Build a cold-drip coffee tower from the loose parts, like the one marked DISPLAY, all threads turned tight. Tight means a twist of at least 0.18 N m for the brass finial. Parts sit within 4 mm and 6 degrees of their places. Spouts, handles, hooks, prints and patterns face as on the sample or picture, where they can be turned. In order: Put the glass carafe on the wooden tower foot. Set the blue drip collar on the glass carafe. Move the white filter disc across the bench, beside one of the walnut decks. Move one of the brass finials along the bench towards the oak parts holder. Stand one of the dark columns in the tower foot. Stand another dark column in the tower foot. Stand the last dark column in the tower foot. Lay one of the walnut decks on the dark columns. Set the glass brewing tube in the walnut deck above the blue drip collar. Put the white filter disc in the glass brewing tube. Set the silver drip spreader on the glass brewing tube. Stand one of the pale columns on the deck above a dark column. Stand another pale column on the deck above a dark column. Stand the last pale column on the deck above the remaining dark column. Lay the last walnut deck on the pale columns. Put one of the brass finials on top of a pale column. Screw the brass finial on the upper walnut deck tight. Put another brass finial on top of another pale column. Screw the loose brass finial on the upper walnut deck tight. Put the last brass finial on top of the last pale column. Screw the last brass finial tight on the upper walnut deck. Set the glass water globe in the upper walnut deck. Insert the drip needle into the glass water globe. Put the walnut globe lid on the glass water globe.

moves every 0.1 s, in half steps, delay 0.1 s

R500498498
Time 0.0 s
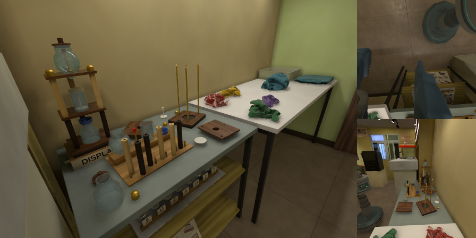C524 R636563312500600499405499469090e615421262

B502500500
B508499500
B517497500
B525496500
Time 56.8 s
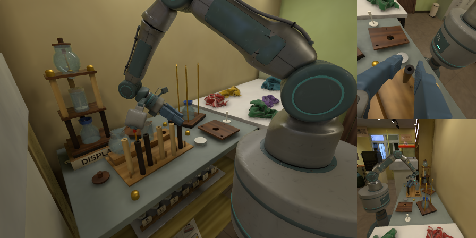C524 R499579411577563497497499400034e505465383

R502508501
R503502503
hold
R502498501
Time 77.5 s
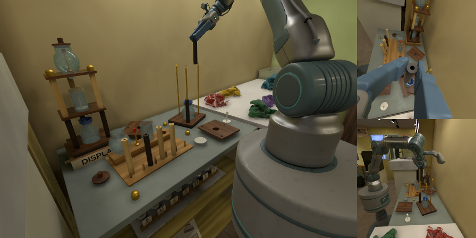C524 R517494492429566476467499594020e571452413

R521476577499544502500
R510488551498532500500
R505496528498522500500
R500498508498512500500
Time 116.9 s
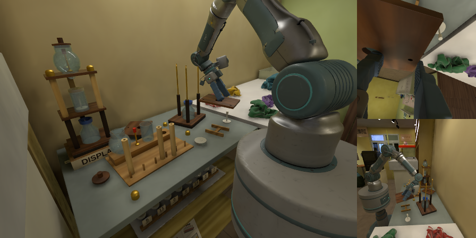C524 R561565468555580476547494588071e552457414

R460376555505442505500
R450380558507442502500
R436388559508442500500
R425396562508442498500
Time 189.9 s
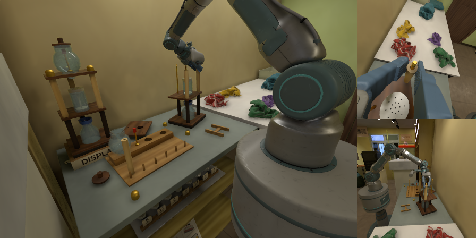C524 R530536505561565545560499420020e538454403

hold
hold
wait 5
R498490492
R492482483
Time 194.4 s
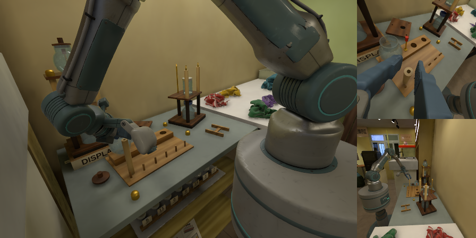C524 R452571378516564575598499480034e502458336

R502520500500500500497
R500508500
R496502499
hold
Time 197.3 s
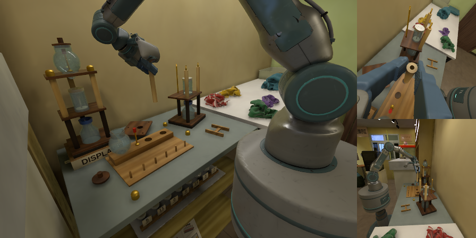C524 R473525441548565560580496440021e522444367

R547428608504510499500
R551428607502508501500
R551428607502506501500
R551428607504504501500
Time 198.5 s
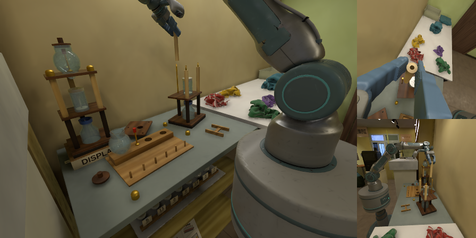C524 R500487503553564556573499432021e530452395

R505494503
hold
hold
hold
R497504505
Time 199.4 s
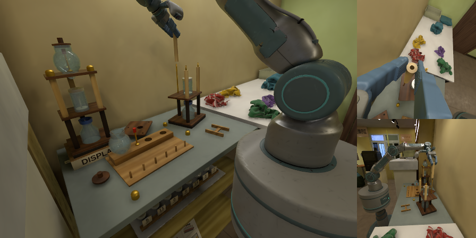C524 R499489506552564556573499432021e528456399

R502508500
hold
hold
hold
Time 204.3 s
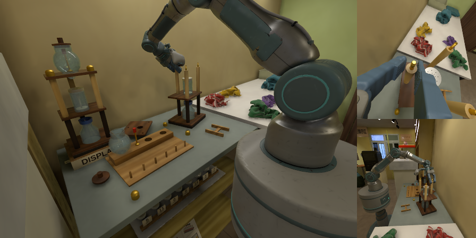C524 R499536506552564556574500432033e525462403

hold
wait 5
R500490492
R496482483
R485468471
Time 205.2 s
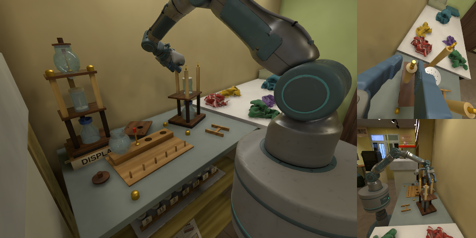C524 R498536505552564556574499432034e525461402

R475462465
R471474466500496500500
R472498472500492498500
R464530472499486496500
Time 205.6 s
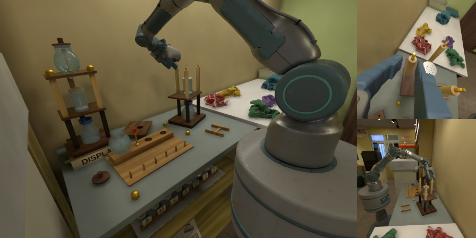C524 R492530499551564557575499434034e524458398

R452562464497482497500
R438588456497476497500
R432602449497472497512
R429608445495472497500
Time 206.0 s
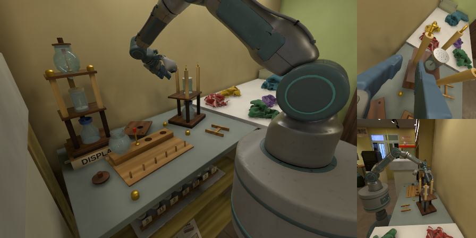C524 R483542492546563562582496444034e519460395

R429608445494470499500
R429610445494470501500
R431608445494468501500
R433606446492468502500
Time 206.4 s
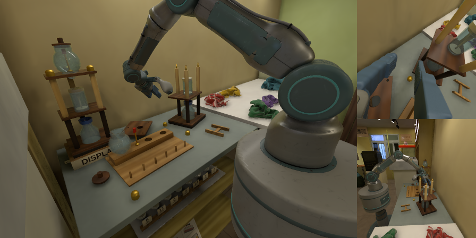C524 R465569479530565570594493465046e509467392

R438602449493470504500
R451590459493474504500
R466574469492478502500
R481550482494484501500
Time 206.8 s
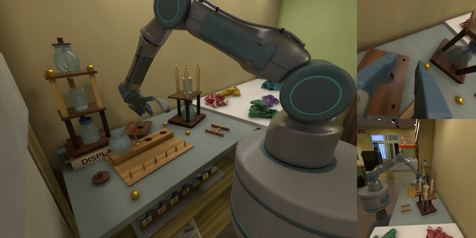C524 R453591470515569571599493486046e501476390

R492530492496490501500
R499512496
hold
hold
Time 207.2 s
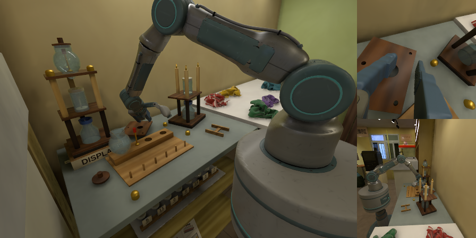C524 R451597468511571570599493492046e499480390

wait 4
R502496500
hold
hold
R502514500
R502530500500498500500
R504536499
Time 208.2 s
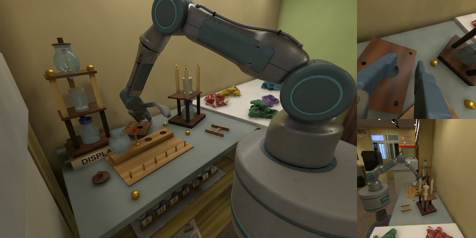C524 R451598468511571570599493492046e498480391

R504532499
R504526499
R502518500500500502497
R498506499
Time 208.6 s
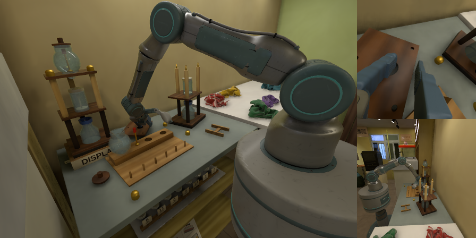C524 R451605468510571570599493493046e496485392

R498500499
R498498499
hold
hold
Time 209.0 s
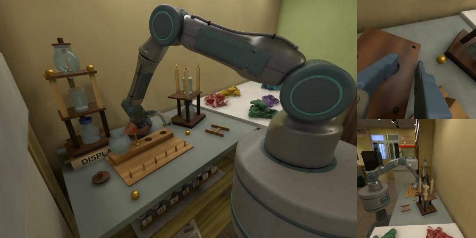C524 R450607468510571570600494493043e496487392

R502496500500500500480
hold
hold
R504498499
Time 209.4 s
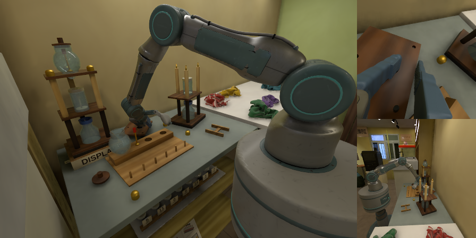C524 R450607468510571570600494493036e496487392

hold
hold
R504480499
R504460499
R508436500
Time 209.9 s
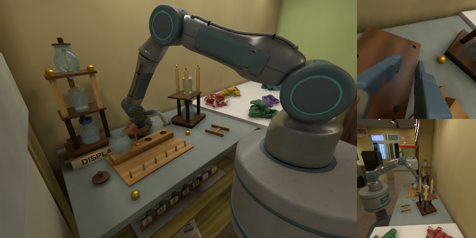C524 R450606468510571570599493493035e496486392

R516420500500504502500
R532400506500508502500
R550384510500512500500
R565378513502514500500
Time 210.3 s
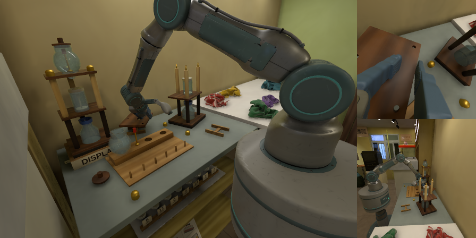C524 R452593469511571570599494491035e502474390

R571376513502514500500
R574378515502512500500
R576378514502512500500
R580380513504514501500
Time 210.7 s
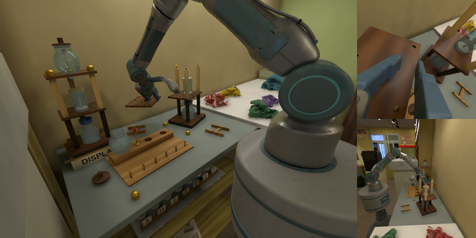C524 R465568472517570569598493483035e516457386

R580380513504514501500
R580382515505512503500
R582382517507512502500
R590390521507516502500
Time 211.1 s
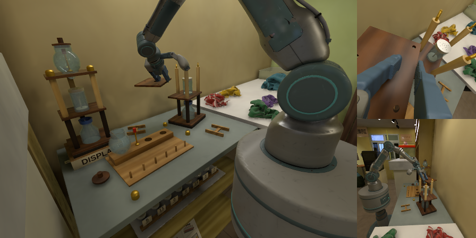C524 R481543475523569569596494474035e531443380

R595400528505518503500
R600424539502520501500
R604450546498522499500
R596476548495522497500
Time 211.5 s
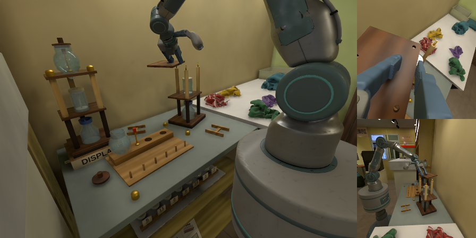C524 R500521480529567568593498463035e545436376

R585490543493520498500
R561500530496516499500
R540504519496512499500
R518502508498508500500
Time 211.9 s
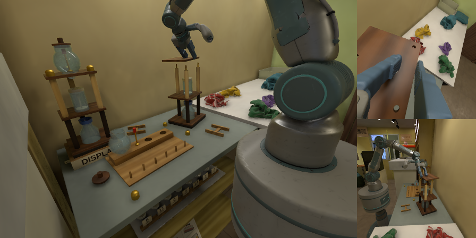C524 R520517491540570559586494449035e548437382

R506498501
hold
hold
hold
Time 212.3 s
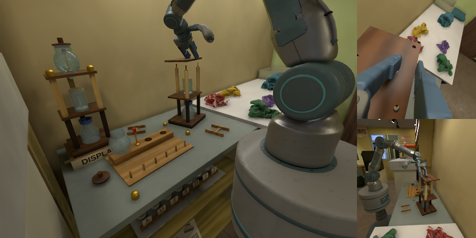C524 R523518492542571557584493446035e548438383

hold
hold
hold
R501498496
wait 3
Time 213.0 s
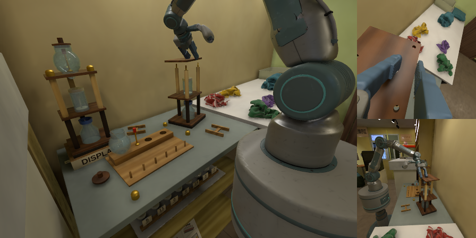C524 R523518492542571557584493446035e548438383

R502504500
R501512498502500501500
R501514498
R501508498
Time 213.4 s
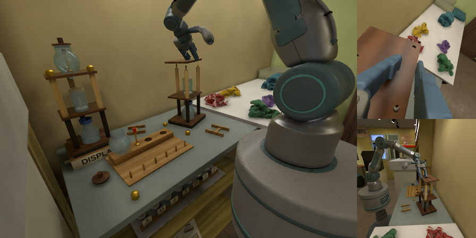C524 R523520492542570557584494446035e548438383

R501504498
hold
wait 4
R504498499
R504500499
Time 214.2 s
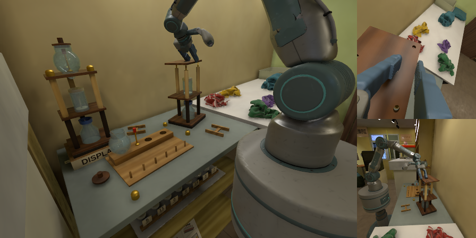C524 R522522492542570557584494446035e547438384

R503504497
R501506498
R501506498
R501506498
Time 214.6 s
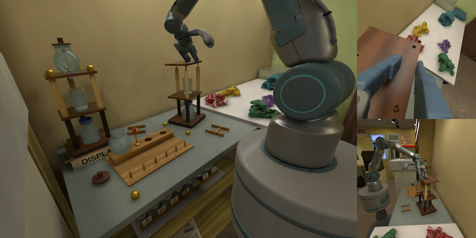C524 R523523492542570557584494446035e547438384

R503506497
R502506500
R502506500
R501506498
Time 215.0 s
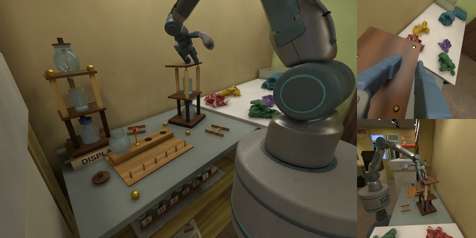C524 R523525492542570557584494446035e547439385

R503506497
R501506498
R501506498
R501506498
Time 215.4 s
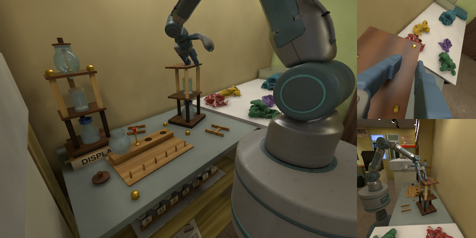C524 R523527492542570557584494446035e546439385

R502506500
R502504500
hold
hold
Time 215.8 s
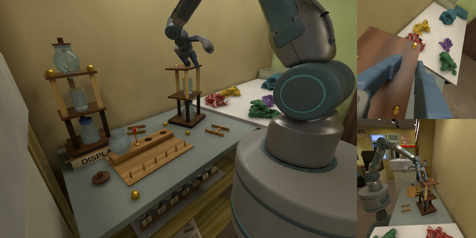C524 R523529492542570557584494446035e546440386

R503498497502500500510
R503498497502500500507
R501498498500500500500
hold
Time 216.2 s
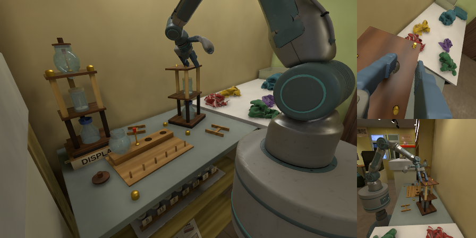C524 R523529492542570558584494446044e546440386

hold
hold
R505486497
R507474496
R505458497
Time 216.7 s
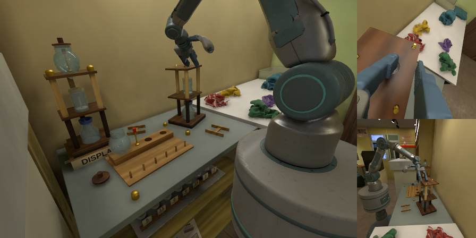C524 R523527492542570558584494446042e546439386

R499450496
R481462488500502502500
R455480478501504504500
R423494461501504506500
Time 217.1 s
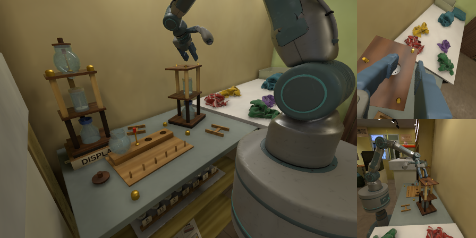C524 R520519490542570557584495445042e547438383

R399504449502504508500
R392522438498504509500
R398542437496504507496
R413568447493504506500
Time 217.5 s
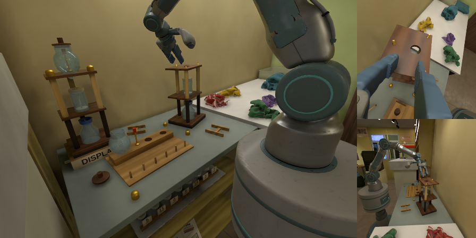C524 R499522479540573556582499442042e539440381

R429592462491504506500
R443612479491506506500
R454626489491506506500
R460632495491504506500
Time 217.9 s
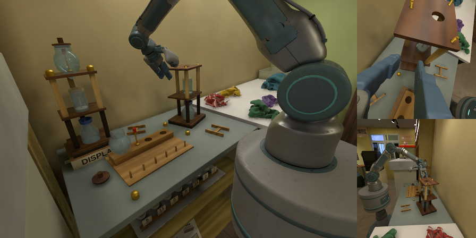C524 R484543472540577550579498439038e526449385

R465632498491504506500
R467632502492504508500
R472632505494504508500
R477626508494504508500
